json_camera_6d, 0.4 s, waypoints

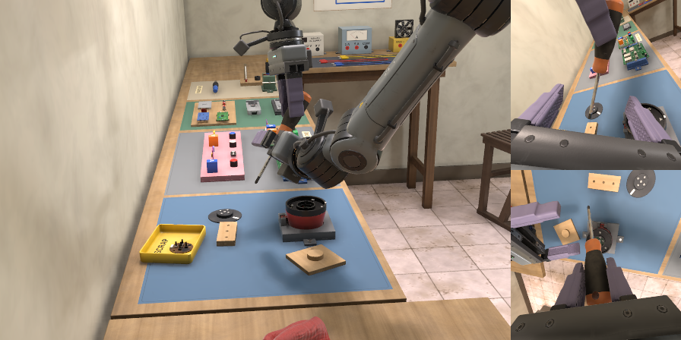R 73 -116 1221, 11 99 12, -28 -8 96, 34. L 49 -32 1170, -28 -8 95, 83 48 29, 94. Base. Camera 544, -4 -94 -33
{"right": {"position": [0.073, -0.116, 1.221], "rotation": [-0.953, 0.138, -0.271, -0.283, -0.084, 0.955], "gripper": 0.034}, "left": {"position": [0.049, -0.032, 1.170], "rotation": [0.486, -0.871, 0.068, 0.826, 0.484, 0.289], "gripper": 0.094}, "base": [0.000, 0.000, 0.000]}

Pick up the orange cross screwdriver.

{"right": {"position": [0.073, -0.117, 1.221], "rotation": [-0.953, 0.137, -0.271, -0.283, -0.083, 0.955], "gripper": 0.024}, "left": {"position": [0.038, -0.037, 1.208], "rotation": [0.483, -0.873, 0.067, 0.829, 0.481, 0.287], "gripper": 0.049}, "base": [0.000, 0.000, 0.000]}
